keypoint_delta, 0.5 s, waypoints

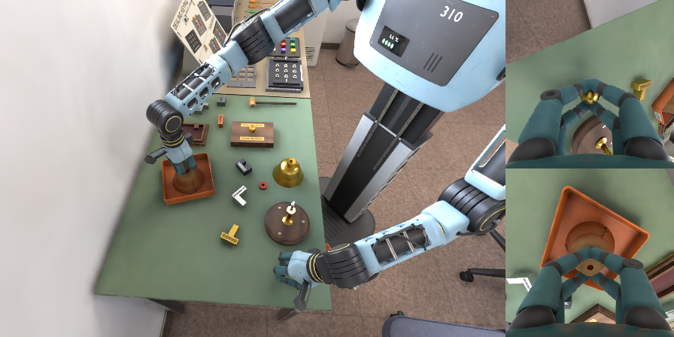R -209 668 456, 0 100 0, -66 0 75, 0, tips 19 -4 130, 19 8 129, -19 8 128, -19 -8 128. L 89 705 152, -45 88 13, -79 -46 40, 0, tips 20 4 129, 19 -3 129, -19 -7 130, -19 5 131. Base. Camera 749, 1 83 56, 100 -1 0

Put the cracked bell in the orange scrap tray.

R501501500499501500499501500t498511494i500486493m500488494r501513493 L501499500496498502503503499t499497499i500508496m500511495r500488494 B500500500
